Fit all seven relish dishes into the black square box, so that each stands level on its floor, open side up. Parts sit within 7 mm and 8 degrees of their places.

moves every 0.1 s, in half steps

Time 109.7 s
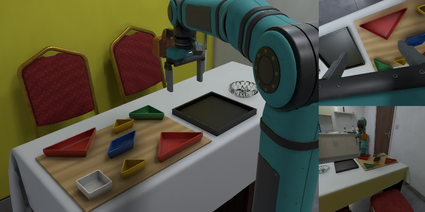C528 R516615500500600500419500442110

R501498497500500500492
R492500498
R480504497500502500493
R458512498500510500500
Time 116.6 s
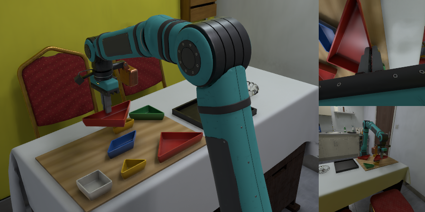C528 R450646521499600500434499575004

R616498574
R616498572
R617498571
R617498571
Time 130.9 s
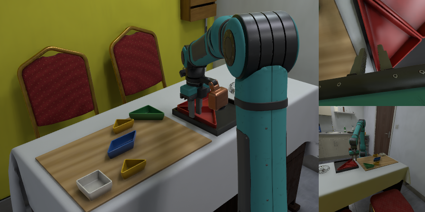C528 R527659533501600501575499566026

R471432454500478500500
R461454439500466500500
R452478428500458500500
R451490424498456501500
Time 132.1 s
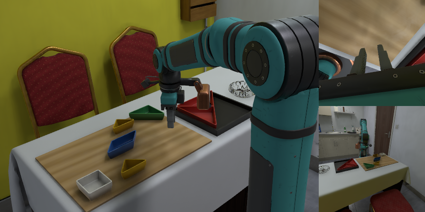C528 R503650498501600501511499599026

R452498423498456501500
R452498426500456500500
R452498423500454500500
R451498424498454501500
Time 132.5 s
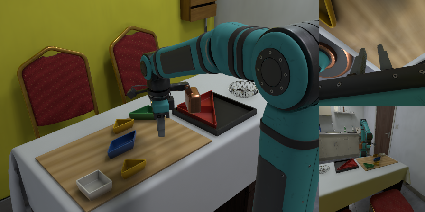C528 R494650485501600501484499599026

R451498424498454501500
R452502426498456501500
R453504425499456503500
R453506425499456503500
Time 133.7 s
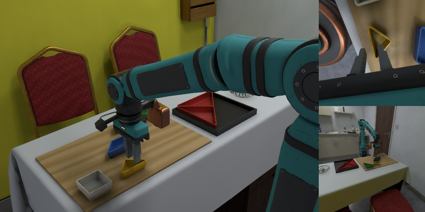C528 R475653456501600500434500575026

R500508500
R500522500
R500536500
R502544499
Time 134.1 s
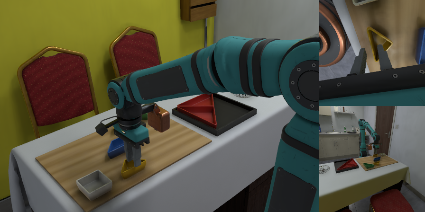C528 R475658456501600500434501575026

R502540499
R502530499
hold
hold
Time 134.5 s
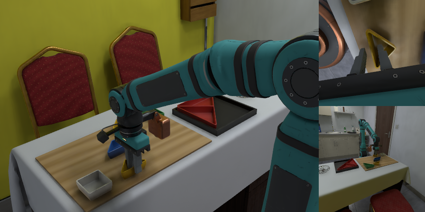C528 R475663456501600500434501575026

R500498500
R500498500501500502474
hold
hold
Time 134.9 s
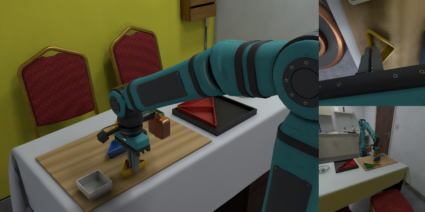C528 R475663457500600500434500575004

hold
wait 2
R502484499
R502468499
R505436504
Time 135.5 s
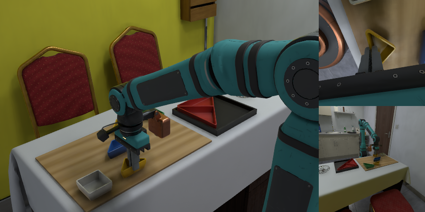C528 R475661457500600500434500575004

R511414512500498500500
R532418544500490500500
R554440576499478498500
R570468601499466498500
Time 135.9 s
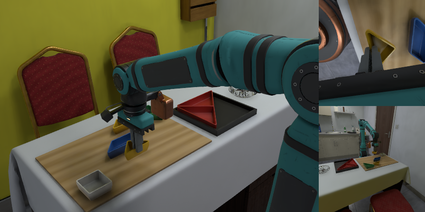C528 R480648463500600500430500572004

R575486610501460497500
R578496612502458499500
R579498614502456499500
R579500614502456499500
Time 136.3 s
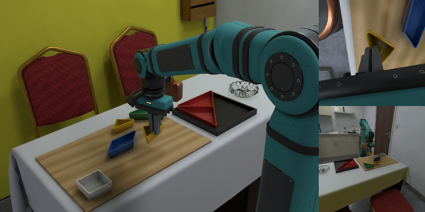C528 R493646483500600499415500552004

R579498614502454499500
R578500612502456499500
R580498612502456499500
R578498612502456499500
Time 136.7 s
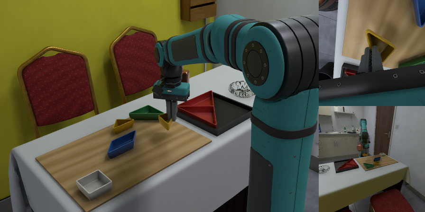C528 R507646503500600499404500527004

R579498614502454499500
R579500614502454499500
R578500612502454499500
R578500612502456499500
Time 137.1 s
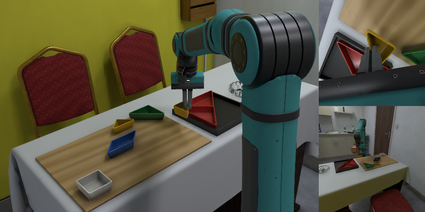C528 R521646523500600500400500499004

R578498612502456499500
R576498613500456500500
R575498612500456500500
R575498612502456499500
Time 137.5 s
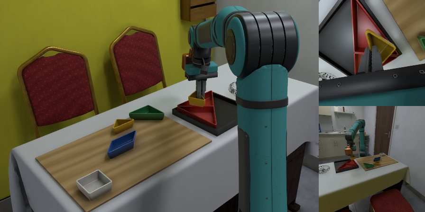C528 R535646543500600499404499472004

R577500611502456499500
R577504611502456499500
R576512609500456500500
R573520606502460499500
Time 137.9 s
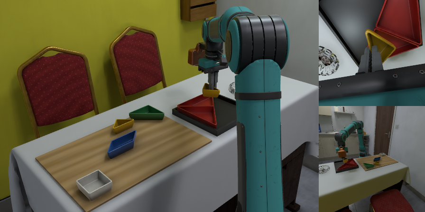C528 R549647563500600500415500447004

R567526596502468499500
R553524574502480499500
R535518549
R518508525502496499500
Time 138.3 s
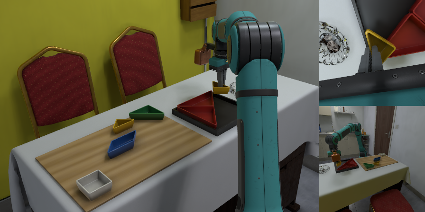C528 R559652577500600500424500435004

hold
hold
hold
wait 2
R499506498
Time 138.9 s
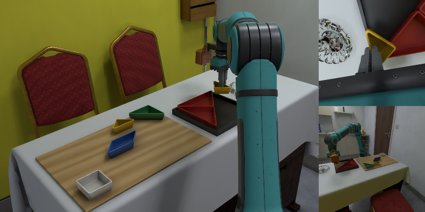C528 R560652579500600500424500435004

R499516498
R497530499
R499536498
R499536498
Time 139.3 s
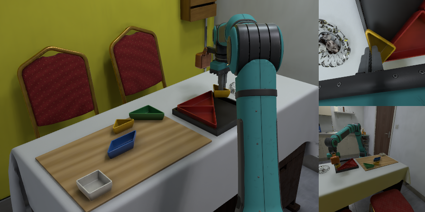C528 R559657579500600500424500435004

R501532497
R500524496
R498518496
R499508498
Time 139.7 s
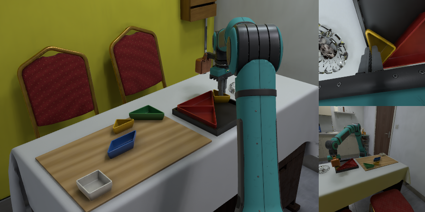C528 R559663579500600500424500435004

R499502498500500500522
hold
hold
hold
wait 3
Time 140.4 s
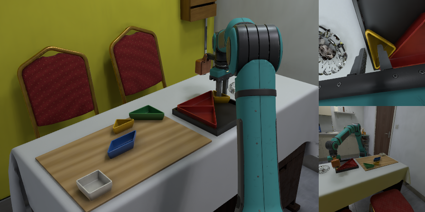C528 R559663579500600500424500435026

R499484498
R498470496
R492444489
R482426475
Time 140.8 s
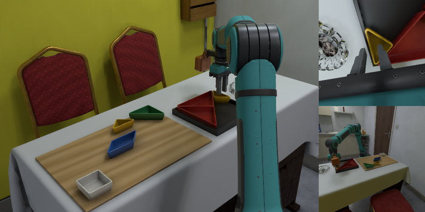C528 R559658578500600500424500435026

R460430446
R440450421
R425474402
R419488396
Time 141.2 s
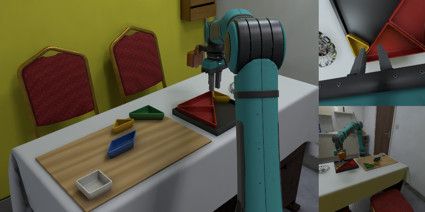C528 R548650565500600500424501435026

R420496393
R417498392
R417498392
R417498392
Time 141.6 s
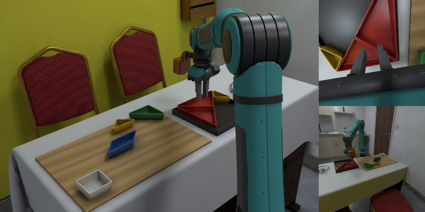C528 R533650546501600500424501435026

R418496394
R420496393
R418496394
R418498394
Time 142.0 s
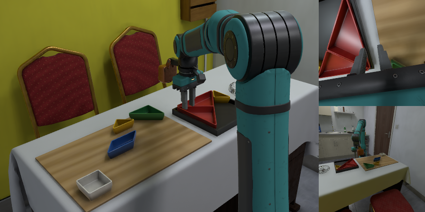C528 R519650528501600501424501435026

R418498394
R418498394
R417496392
R417496392
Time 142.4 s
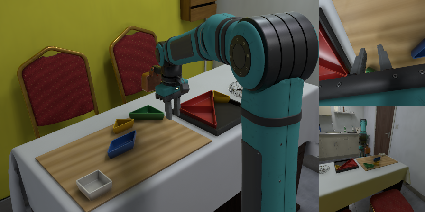C528 R504650510501600500424501435026

R418498394
R418498394
R418498394
R418498394
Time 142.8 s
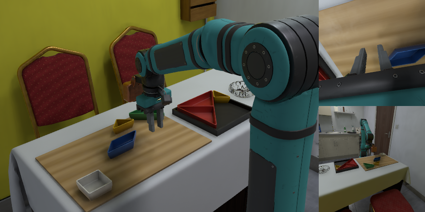C528 R490650491501600501424501435026

R418496394
R418498394
R418498394
R419500396
